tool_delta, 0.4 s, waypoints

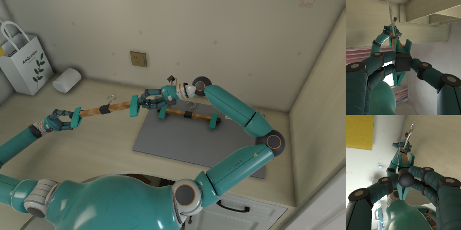R -118 662 669, -93 36 6, 37 90 23, 13, tips 0 -14 145, 12 16 146, -12 18 146. L -440 774 690, 88 -48 -4, -48 -88 5, 20, tips 0 19 145, 12 -19 146, -12 -19 146. Base. Camera 987, 0 74 67, 100 1 0

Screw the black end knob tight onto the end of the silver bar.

R503501501500496582487t500523489i500481492m500480492 L500500502500500501485t500474487i500520493m500517494 B500499500
